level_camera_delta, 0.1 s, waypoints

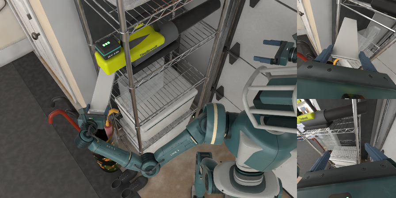R 492 856 819, -78 32 53, 56 0 83, 110. L -264 998 611, 10 35 93, 99 -1 -11, 82. Camera 1284, -2 84 55, 100 3 0

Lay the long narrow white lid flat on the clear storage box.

L498494554500502500490
